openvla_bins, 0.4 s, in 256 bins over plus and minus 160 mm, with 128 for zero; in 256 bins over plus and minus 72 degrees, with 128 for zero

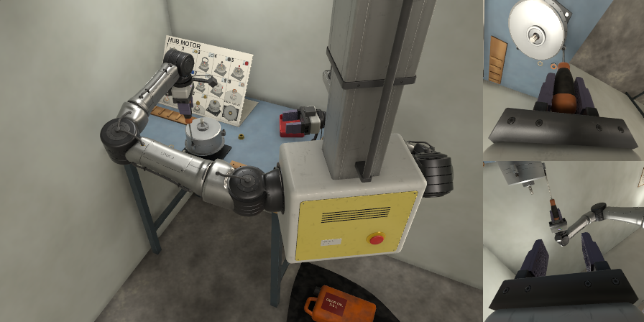R 159 -134 1445, -99 10 -4, 10 69 -72, 56. L -188 -182 1427, 4 72 69, -11 69 -71, 29. Base. Camera 1922, -4 -72 -69

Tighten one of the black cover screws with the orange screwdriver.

128 128 128 128 128 128 151 129 127 129 132 192 190 66 128 128 128
